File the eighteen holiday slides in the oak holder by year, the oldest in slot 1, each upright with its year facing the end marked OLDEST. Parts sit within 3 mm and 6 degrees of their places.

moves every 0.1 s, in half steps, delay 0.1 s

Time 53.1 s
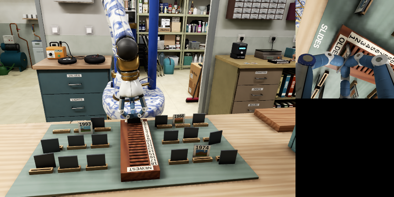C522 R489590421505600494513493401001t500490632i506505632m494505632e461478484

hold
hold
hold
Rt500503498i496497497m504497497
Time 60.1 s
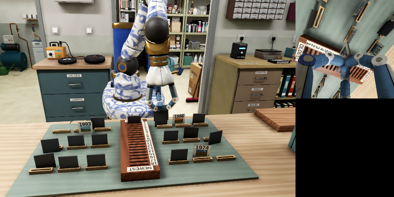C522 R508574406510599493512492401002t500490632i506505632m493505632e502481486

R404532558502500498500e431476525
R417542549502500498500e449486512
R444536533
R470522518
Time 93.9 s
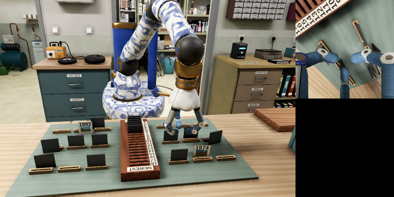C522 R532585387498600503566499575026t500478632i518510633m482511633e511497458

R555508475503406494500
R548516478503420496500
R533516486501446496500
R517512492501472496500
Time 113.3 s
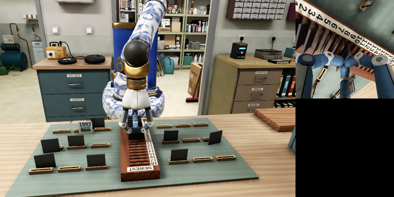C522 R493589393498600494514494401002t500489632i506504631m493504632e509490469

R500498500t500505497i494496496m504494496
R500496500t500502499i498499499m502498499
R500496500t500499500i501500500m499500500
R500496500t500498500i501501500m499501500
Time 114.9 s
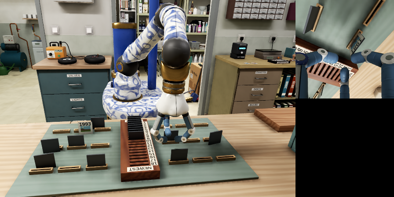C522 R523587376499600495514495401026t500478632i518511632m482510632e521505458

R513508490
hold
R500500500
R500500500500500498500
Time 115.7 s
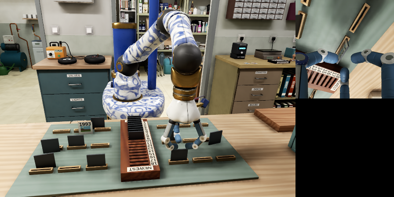C522 R526589374500600494513494401025t500480632i518510632m482510632e521506457

R500516500500498500500t500504500i496497500m504498500
R500522500t500503501i496498500m504498501
R500520500t500503501i496498500
R500516500t500504500i496498500m504498500e510508499
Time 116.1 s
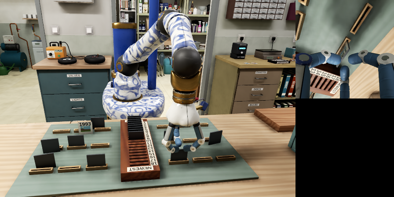C522 R526593374500600494514494401014t500485632i513507633m487508633e522507456

Rt500504500i496498500m505497500
Rt500505500i496498500
Rt500504500i496497500m505497500
Rt500499500i500499500m505497500
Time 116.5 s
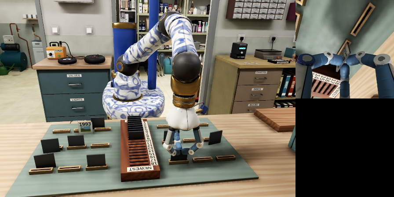C522 R526594374500600494514494401006t500489633i509506633m491505633e523508456

R500498500t500501499i499499499m503498499
R500494500t500504497i496497496m504497496
R500490500t500507496i492496494m506496493
R500486500t500508495i490494493m509495492
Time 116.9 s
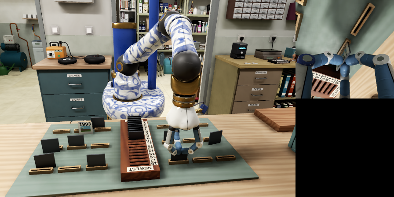C522 R526594374500600494514494401003t500489633i508505633m493504633e523508456

R500480500
R500472502i492495494m508494493
R496450502
R487430506500500498500
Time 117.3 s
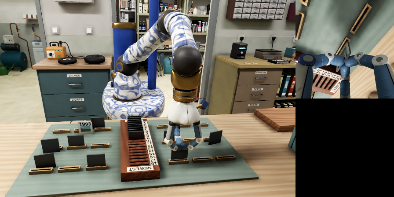C522 R526589374500600494514494401002t500490632i507505632m494505632e521505457

R462428519501500496500
R435444532501500494500
R409474544501500492500e456450534
R394504552503500490500e451454530
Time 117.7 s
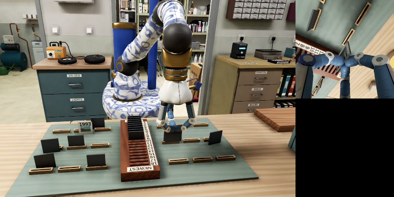C522 R517575378504600494514493401002t500490632i507505632m494505632e513495463

R396528551503500490500e450464518
R409542544503500490500e457476507
R437538530
R466524516
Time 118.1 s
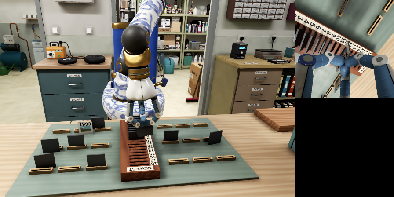C522 R496581388512599495513493401002t500490632i507505632m494505632e504489466

R489510507500500500500
hold
hold
R498506500502500502500
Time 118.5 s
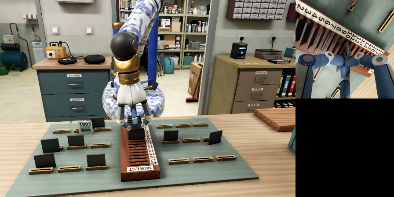C522 R493583390513599495513493401002t500490632i507505632m494505632e503489466

R496514500502500504500
R494518501
R494520501500500502500
R498518500499500508500
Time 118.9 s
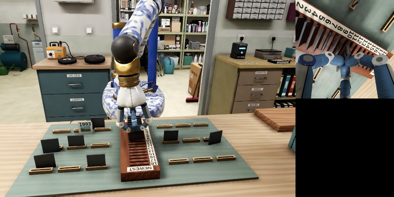C522 R493586390511599496513495401002t500490632i507505632m494505632e504490464

R506512501498500514500
R510508501496500517500
R508504501498500514500
R506502499499500510500
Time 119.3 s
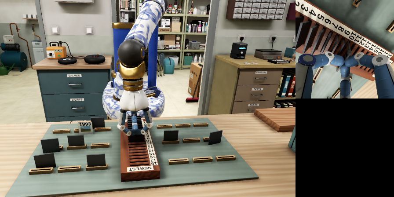C522 R493589390502600494514494401002t500490632i507505632m494505632e509492466

R502500500
hold
hold
R500498500t500505497i494496496m506496495
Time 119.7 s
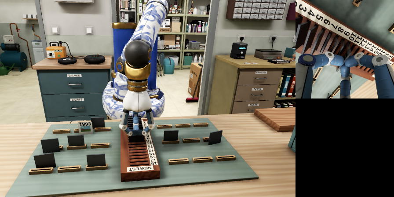C522 R494589390498600494514494401002t500490632i507505632m494505632e510492466

Rt500502499i498498499m502498499
R500496500t500499500i501500500m499500500
R500496500t500498500i501501500m499501500
R500494500i502501499m499501499
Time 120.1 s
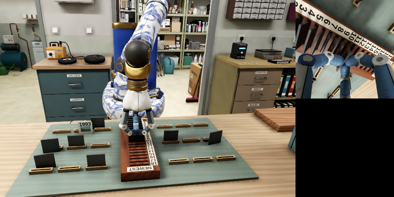C522 R494589390498600494514494401004t500488633i508505632m492505633e510492466

R498494500t500498499i502501499m498501499
R498490502t500494500i506503500m494503500
R493488507t500490500i509505501m490505500
R474488521t500493501
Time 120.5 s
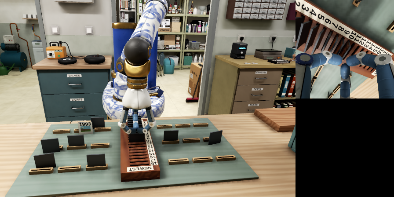C522 R493587390498600494514494401015t500482632i512508632m488508632e509491467

R450490538500502498500t500496500i506503500
R425494560i503501500e462466535
R409498576e453464540
R401500583m499500500e443464543
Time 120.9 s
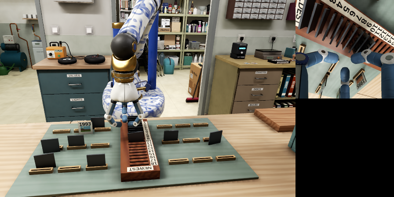C522 R479585402499600493513494401026t500479632i518511632m482511632e501484474

R400502583502502500500e439468542
R407508576e444476535
R418514567502502500500e453484526
R443516545e471492512
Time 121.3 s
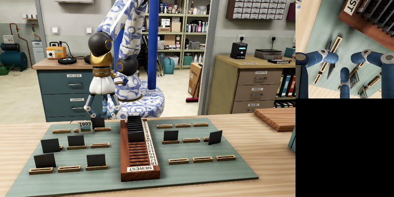C522 R459587417500600494512494401027t500478632i518511632m482511632e488478482

R467514526e488498501
R487508510e500500498
Re502500498
hold
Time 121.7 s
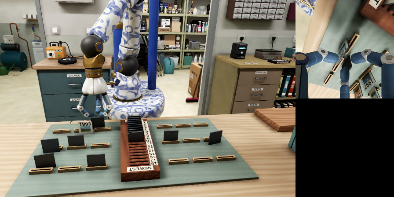C522 R455589421500600494512494401027t500478632i518511632m482511632e486478482

hold
R500502500t500503500i498499500m502499500
R500508500t500505500i496497500m504498500
R500516500498498500500t500505500
R500520498t500504500i496497500m504497500
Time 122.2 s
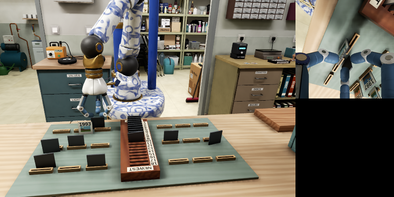C522 R455590421500600494512494401021t500482632i516509632m484510632e487478481

R500518498t500504500i496498500m504497500
R500514500t500504500i496498500m504497500
Rt500504500i496498500m504498500
Rt500504500i496498500m504498500
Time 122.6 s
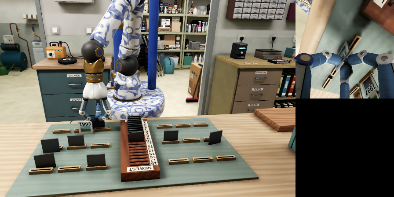C522 R455594421500600494513494401011t500486633i512507632m488507633e488479478

R500500500t500504500i496498500m504498500
Rt500499500i496497500m504497500
R500496500t500499500i500500499m505497500
R500492500i501500499m505497499
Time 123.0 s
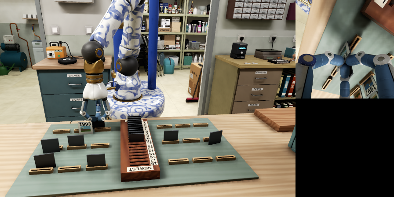C522 R455593421500600494513494401005t500488633i509505633m491505633e488479479

R500482500t500503498i498499498m502499498
R502470498t500505497i494496497m504498496
R513446490t500508495i490494494m507496493e492490533
R527426474502500498500m508495493e492490535
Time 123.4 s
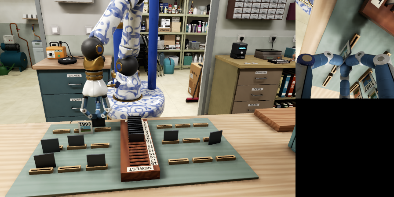C522 R455588420500600493513493401003t500489632i508504632m493504633e486477484

R554428451501500496500e511500509
R576444428501500494500m507494494
R594468414501500492500
R598488409501500490500
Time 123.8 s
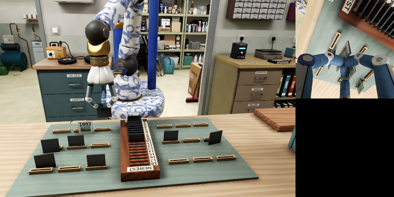C522 R468575409503600494512494401002t500489632i506504632m494504632e492479481

R598498409501498488500
R594500414501498490500
R576506430501500492500
R556514451499500492500
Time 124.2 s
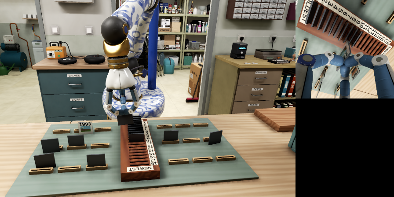C522 R488574391509600496513495401002t500489632i506504632m494504632e502488468

R529530474e519522473
R511544489
R501540496i493494494m506493494
R500526500
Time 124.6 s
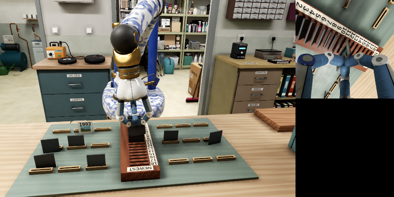C522 R494581386512599496513494401002t500489632i506504632m494504632e505491463

R500512502
hold
hold
hold
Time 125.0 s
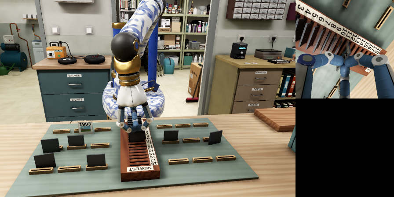C522 R494584386512599496513494401002t500489632i506504632m494504632e506492463

R498506500500498504500
R496512500501498506500
R494518499
R494520499498500502500
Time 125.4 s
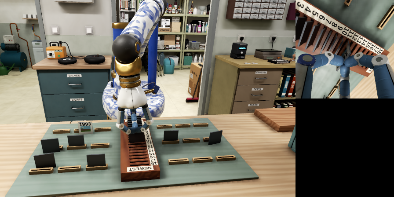C522 R493586386509599496514495401002t500489632i506504632m494504632e506493462

R500518500499500508500
R508512503498500514500
R510508501498500516500
R506504501498500514500
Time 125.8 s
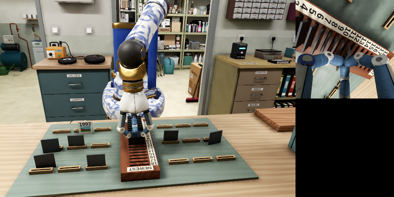C522 R494589386501600494514494401001t500489632i506504632m493504632e510494463

R504502500499500508500
R502500500499500504500i494493494m505493494
R500500500
hold
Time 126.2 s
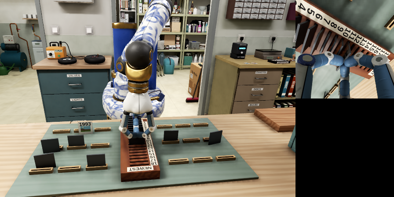C522 R494589386497600493514494401002t500489632i506504632m493504632e512495464

Rt500505497i495495496m504495496
R500498500t500502499i498498499m501498499
Rt500499500i500501500m500501500
R500496500i501501500m499501500
R500496500t500498500i502501500m498501500
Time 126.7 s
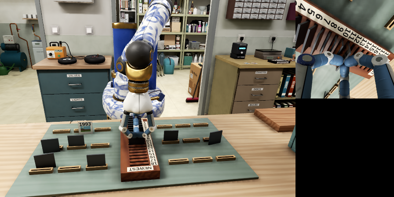C522 R494589386497600494514494401004t500488633i507505632m493504633e512494464

R500494500t500498499i502501499m498501499
R498492500t500494500i507503500m493504500
R496490499t500490500i510505500m490506500
R490486497t500493501i509505501
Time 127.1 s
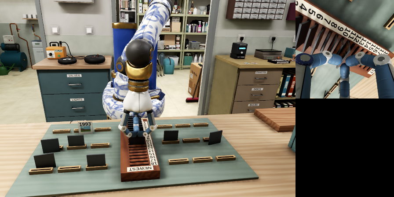C522 R494588386497600493514494401012t500484632i511506632m489507632e512494464

R466486488500496500500t500497500
R437490480502494498500e476506471
R405496469502492498500m499500500
R384498460500492498500
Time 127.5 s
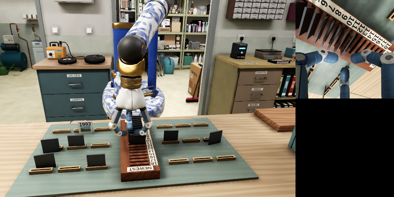C522 R485585383498600494517495402026t500478632i518511633m482511632e507495458

R372498458498490498500
R372498458498490498500
R372500460500490500500e432536438
R374500457500490500500e430544438
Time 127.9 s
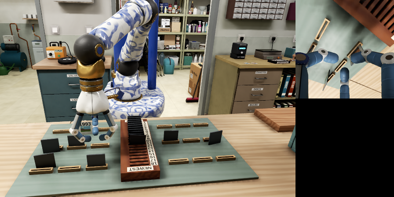C522 R458585374500600494524494403027t500479632i518511633m481510632e492500445

R382506460498490500500
R393514467498492500500
R427516477
R462514487498498500500
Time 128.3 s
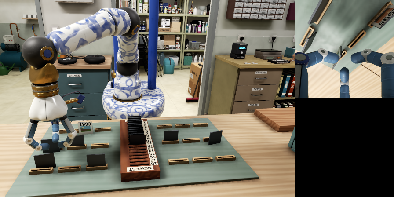C522 R434587366501600495531495405027t500479632i518511633m481510632e477510435

R487508496498498500500
hold
hold
hold
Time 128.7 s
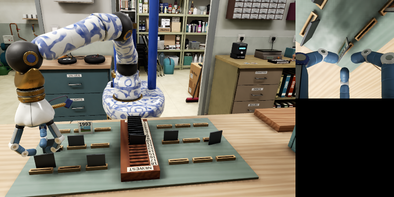C522 R431589365501600494532494405027t500479632i518511633m481510632e476510435

R500504500t500503500i498499500m502499500
R500508500t500505500i496497500m504498500
R502516500m504498500
R502522502t500504500i496497500m504498500
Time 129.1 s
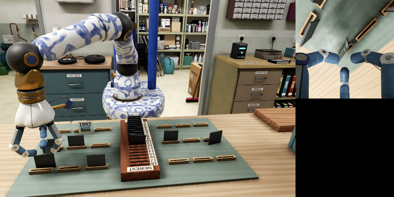C522 R431590365501600494531494405021t500482632i516509633m483509633e476511434

R500522502t500504500i495498500m504498500
R500518500502500498500i495498500m504498500
Rt500504500i495498500m504498500
R500502500500500500500t500504500i496497500m504497500
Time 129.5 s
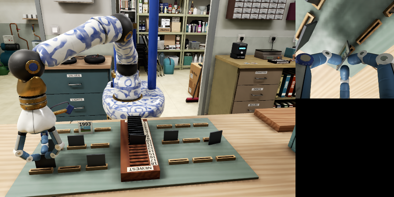C522 R431595365502600495532494405011t500486633i511507633m488507633e475512433

Rt500504500i496497500m504497500
Rt500499500i495497500m504497500
R500496500i500500499m505497499
R500492500t500499499m505497499
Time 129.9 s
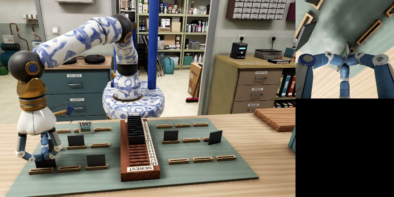C522 R432594365502600495532494405005t500488633i508505634m491505634e476512434

R502482500t500503499i497498498m502499498
R508470503t500506497i493496496m504498496
R533446510500504498500t500508495i490494493m507496493e525474519
R563424518501506496500i491494493m508495493
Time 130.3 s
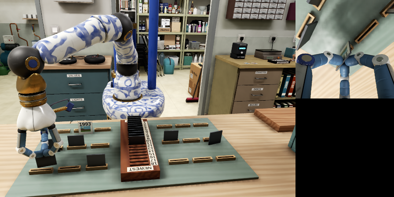C522 R433590365502600494531494405002t500489632i507504633m493504633e478509436

R594424527501508496500t500507496i491494493
R615438532503510494500
R627464535503510492500e563456555
R629488536503510492500e563466553
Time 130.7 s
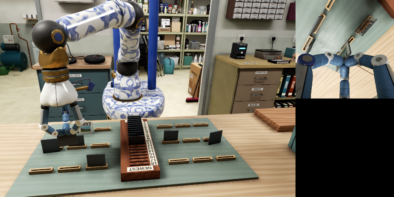C522 R454575371505600495525494403002t500489632i506504632m493504633e490498447

R629504536503510492500
R627514535503510494500
R619530532503510494500
R604542527501510494500
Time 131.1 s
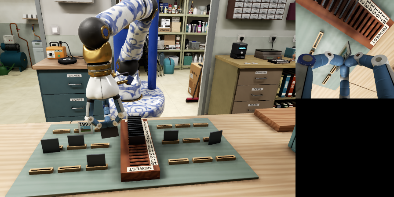C522 R481577379509599495517494402002t500489632i506504632m493504633e501493458

R571538519501506494500e530502516
R540524511
R515512504
hold
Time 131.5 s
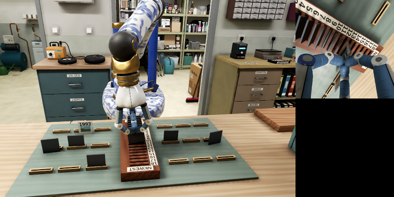C522 R494583382512599495513494401002t500489632i506504632m493504633e505493460

hold
R500498500500502500500
hold
R500500500500500500500
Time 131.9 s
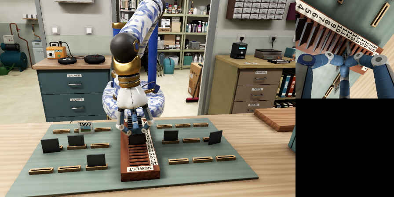C522 R494583383512599495512494401002t500489632i506504632m493504633e505493460

hold
R498506500500496502500
R496514502500494504500
R494520501
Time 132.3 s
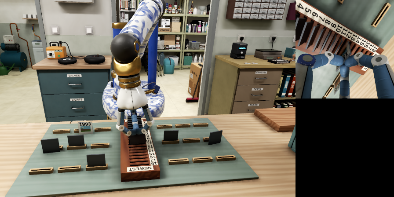C522 R494585383511599496515494401002t500489632i506504632m493504633e506494460

R494520499498498502500
R498516500499498508500
R506512501498500514500
R510508501498500516500t500506496m508495493
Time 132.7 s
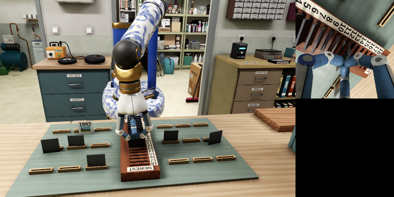C522 R494589383505600495516494402001t500489632i506504632m493504632e508495459

R508504501498500514500
R504502500499500510500
hold
hold
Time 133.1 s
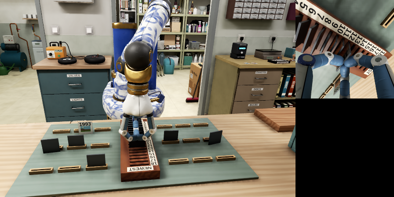C522 R494590383498600494517495402001t500489632i505504632m493504632e511496460

R500498500
Rt500505497i494495495m506496495
Rt500502499i498498498m502499498
R500498500t500499500i501500500m499500500
R500496500t500498500i501501500m499501500
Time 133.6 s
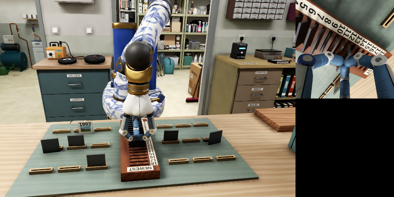C522 R495589383498600494517495402003t500489632i506505632m493505633e511496460

R500496500t500498500i502501500m498501500
R500494500t500498500m498501500
R500492502t500494500i506503500m494503500
R506490503t500490500i511505500m491505500
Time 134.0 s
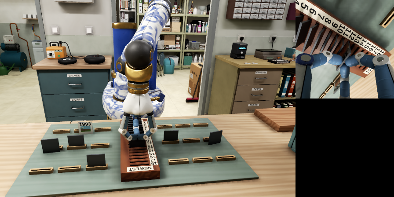C522 R495588383498600494517495402008t500485633i508506632m490506633e511496461

R519488506500498500500t500493500
R548488510500496498500t500497500m494503500
R575490519500494498500e526496529
R598494524500492500500
